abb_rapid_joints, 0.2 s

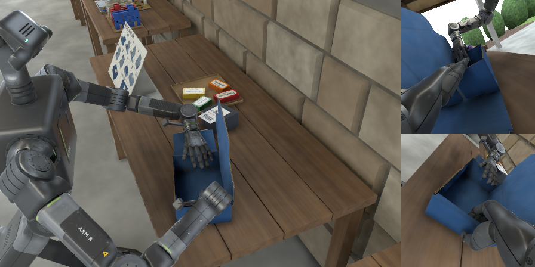R joints 47 42 -54 93 87 -68 -51, 450 -146 38, 0 2 -100, 9 100 2, 14, tips 15 35 122, 22 64 125, 5 64 124, -12 65 121, -27 63 110. L joints 40 37 -50 72 122 -67 -81, 447 114 16, -13 -52 -84, -10 85 -51, 28, tips 56 -104 75, 26 -140 101, 4 -153 102, -18 -145 97, -40 -122 85. Torso joints 294. Base. Camera 322 -920 973, 13 78 -61, 98 -20 -6
T_ROB_R: MoveAbsJ [47.3,42.4,-53.5,92.7,87.4,-67.7,-50.9], vmax, fine, tool0;
T_ROB_R: g_MoveTo 14.5;
T_ROB_R: Set_thumb [15.5,34.7,122.4];
T_ROB_R: Set_index [21.6,64.0,124.9];
T_ROB_R: Set_middle [4.6,64.3,124.2];
T_ROB_R: Set_ring [-11.9,64.5,120.6];
T_ROB_R: Set_little [-27.1,62.6,109.5];
T_ROB_L: MoveAbsJ [39.9,37.0,-49.5,71.9,122.2,-67.2,-81.5], vmax, fine, tool0;
T_ROB_L: g_MoveTo 28.1;
T_ROB_L: Set_thumb [55.6,-103.7,74.8];
T_ROB_L: Set_index [26.3,-140.4,100.8];
T_ROB_L: Set_middle [4.3,-153.2,101.8];
T_ROB_L: Set_ring [-17.9,-144.7,97.1];
T_ROB_L: Set_little [-39.8,-122.2,84.7];
Set_torso [294.2];
Set_base [0.0,0.0,0.0];

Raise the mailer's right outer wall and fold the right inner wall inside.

T_ROB_R: MoveAbsJ [46.9,43.4,-53.7,92.7,89.3,-66.1,-52.0], vmax, fine, tool0;
T_ROB_R: g_MoveTo 0.0;
T_ROB_R: Set_thumb [19.3,62.6,109.7];
T_ROB_R: Set_index [19.8,42.2,117.2];
T_ROB_R: Set_middle [4.4,52.4,120.5];
T_ROB_R: Set_ring [-12.0,62.2,119.8];
T_ROB_R: Set_little [-27.1,60.6,109.5];
T_ROB_L: MoveAbsJ [39.7,36.8,-49.9,71.4,122.0,-67.3,-81.3], vmax, fine, tool0;
T_ROB_L: g_MoveTo 29.6;
T_ROB_L: Set_thumb [56.9,-102.9,75.2];
T_ROB_L: Set_index [27.1,-142.9,97.2];
T_ROB_L: Set_middle [3.9,-153.9,102.3];
T_ROB_L: Set_ring [-18.0,-144.8,97.0];
T_ROB_L: Set_little [-40.8,-120.0,87.3];
